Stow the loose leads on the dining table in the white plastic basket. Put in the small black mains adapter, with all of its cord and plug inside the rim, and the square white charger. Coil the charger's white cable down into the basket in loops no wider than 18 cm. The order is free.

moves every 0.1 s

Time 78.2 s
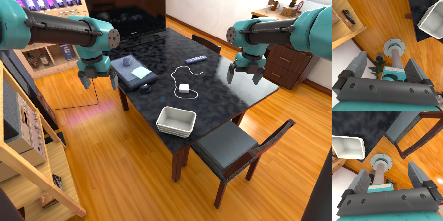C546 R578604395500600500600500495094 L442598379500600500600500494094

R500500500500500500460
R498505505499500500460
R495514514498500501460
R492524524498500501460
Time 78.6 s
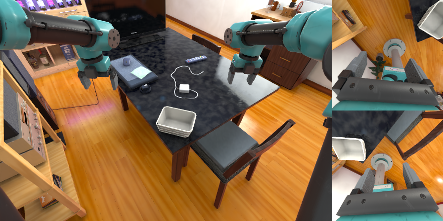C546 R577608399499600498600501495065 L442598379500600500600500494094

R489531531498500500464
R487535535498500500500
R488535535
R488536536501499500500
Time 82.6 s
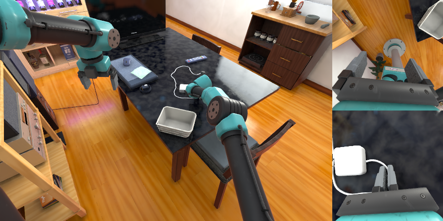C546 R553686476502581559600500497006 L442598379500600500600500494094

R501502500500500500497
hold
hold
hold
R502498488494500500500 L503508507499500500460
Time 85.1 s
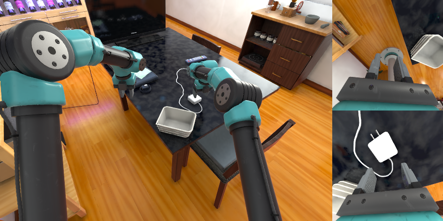C546 R551668452493599515595502530068 L455636412500600502600500495034

R489498526511491501500
R495500515507496500500
hold
hold
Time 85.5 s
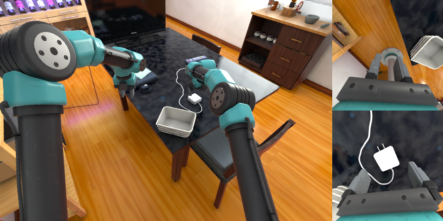C546 R549668457491597522593500536094 L455636412500600502600500495034

hold
R499508500499494501500
R498516501499488501500
R498524501499483501500
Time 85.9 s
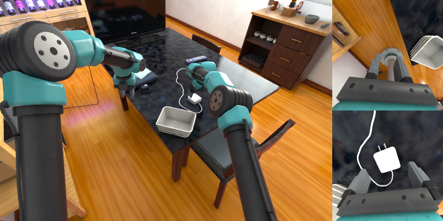C546 R548673457488597520588501547094 L455636412500600502600500495034

R497526501499482501500
R496527503501489501500
R496524504503496501500
R498519504503500500500
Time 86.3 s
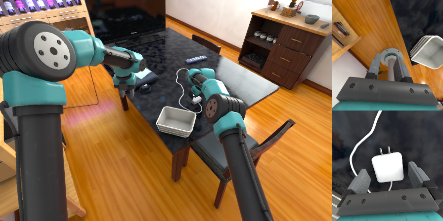C546 R547683458484597520581501559094 L455636412500600502600500495034

R498515504503500500494
R499508503
R500503501501500500494
hold
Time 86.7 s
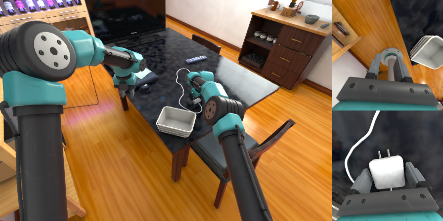C546 R546686459484596523581500559083 L455636412500600502600500495034

R500500500500500500494
hold
R500500500500500500494
hold
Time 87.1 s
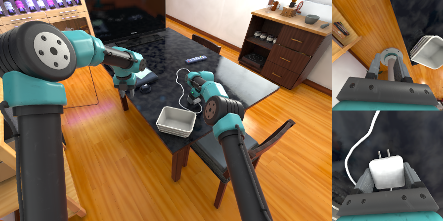C546 R546686459484596523581500559071 L455636412500600502600500495034

R500500500500500500494
hold
R500500500500500500494
hold
R500498500499501500500 L502501501
R504488499498502500500 L511505507
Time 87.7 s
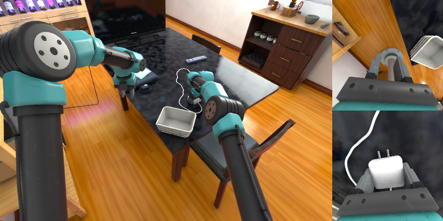C546 R546686459484596522581500558068 L456637412500600502600500495034

R509478497497505500500 L522509514501501501500
R517473496496516501500 L532514521
R522475495494527502500 L538517526502501502500
R525481494494531503500 L541519527504501502500
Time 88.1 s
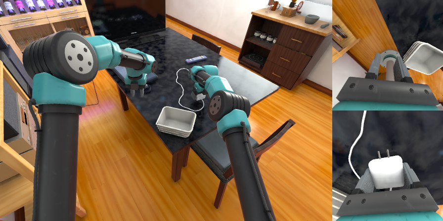C546 R553676458487597519592504538068 L468642421498600504600502494034

R526488493495532503500 L543519528504501502500
R526493494495532502500 L542519528504501502500
R525496494496532502500 L541519528505502502500
R526496494497532502500 L542519528505502502500
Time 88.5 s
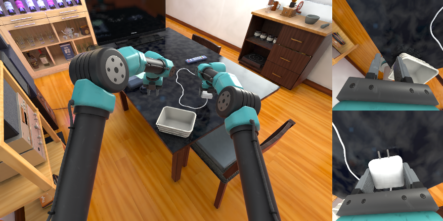C546 R564673455493598517599509490068 L487650433495599510600505492034

R526497494497532502500 L542519528506501502500
R526498494498533502500 L542522529510501501500
R527498494499533502500 L541522529514502499500
R529498493499532502500 L540522530519502497500
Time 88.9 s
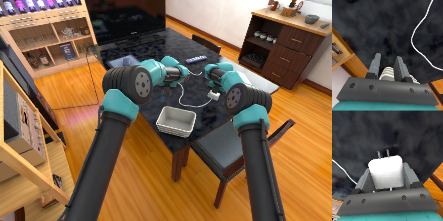C546 R576672452498599517582511444068 L505659445494597523599508491034

R529497493499530501500 L540523531523502496500
R526497494500524501500 L538521528523502495500
R519499495501517501500 L535519525521502494500
R512498497501510500500 L530517521517502494500
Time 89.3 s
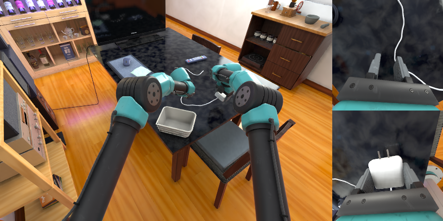C546 R587671450502599517556512418068 L521668457501585553599504491034

R505499499500504500500 L526515517513502494500
R501500500 L516509512508502496500
L506504505
hold
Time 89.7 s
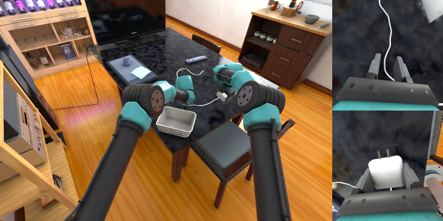C546 R588671449503599516553512416068 L529673462507578562599500489034

hold
hold
L499501501500501500494
L499507505498506500500
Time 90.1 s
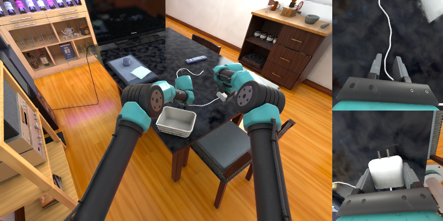C546 R588671449503599516553512416068 L529673462508578562599500487028

L500513510497511501496
L501518512498513501500
L502522513500512500500
L501522511501508499500
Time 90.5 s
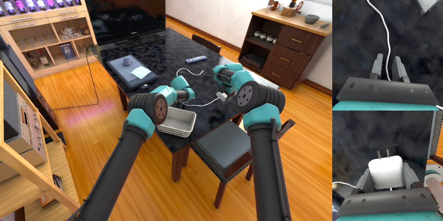C546 R588671449503599516553512416068 L529682468518579558595500470026

L502519508502504499500
L501512505
L500505502501500500500
hold
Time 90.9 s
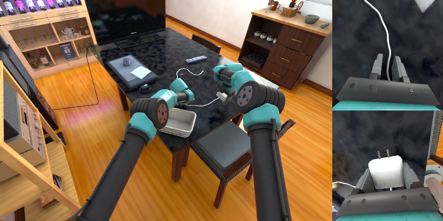C546 R588671449503599516553512416068 L530685469520578559595500468026

L500503502501500500494
hold
L500503502501499500494
L499503502501499500494
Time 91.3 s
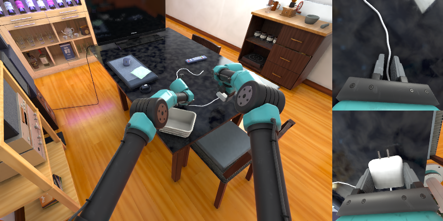C546 R588671449503599516553512416068 L530685469520578560595500468015

hold
L500503501500500500495
hold
L500503501500500500497
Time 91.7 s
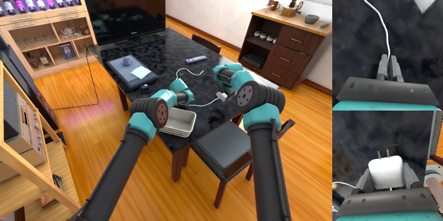C546 R588671449503599516553512416068 L529685469520578559595500468004

hold
L501503501500500500497
hold
hold
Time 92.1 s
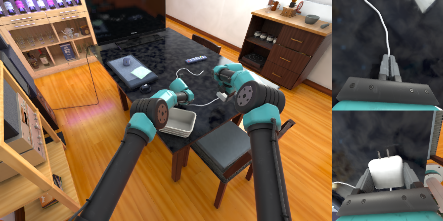C546 R588671449503599516553512416068 L529685469520578559595500468002

R499491496498501501500 L501493497498500501500
R498480493496501501500 L500481494496500502500
R497466489495502501500 L499463490494500502504
R497458486494502501500 L498452486491500502500
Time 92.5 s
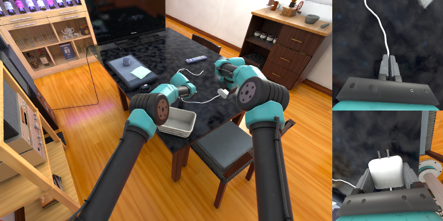C546 R587661446502599511551508414068 L529675466518582554595500468003

R496451484495502501500 L499442485491500502500
R496449485496503501500 L498441485492500502500
R496447486498503501500 L498438486494500502500
R496446486499503500500 L498437487494500501500
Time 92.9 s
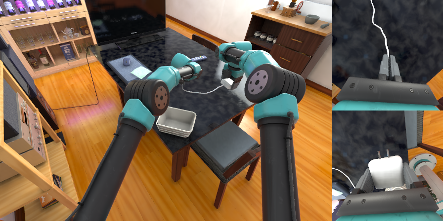C546 R585639439501600506548505412068 L528649460516588545595499468003

R496446487501503500500 L499437488495500501500
R497446488503502500500 L498437488496500501500
R497447489506502500500 L499438489
R497447490508503499500 L498438490498500500500
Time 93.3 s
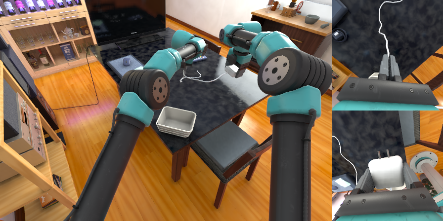C546 R584615434502599513544510411068 L528621455515590540595498468003

R497446491510503499500 L499437490500501499500
R497447492511503499500 L499439491502500499500
R497445491513503499500 L498437491503500498500
R497446492514502498500 L500439492504500497500
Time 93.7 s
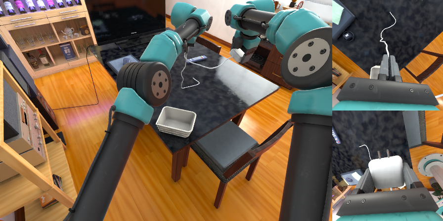C546 R583592430505595530541526412068 L527594451518589543595497468003

R497445492515502498500 L499437493506500497500
R498446493515503499500 L499438494508500497500
R498445492516503499500 L499436493510500496500
R497446492516502499500 L499438494511500495500
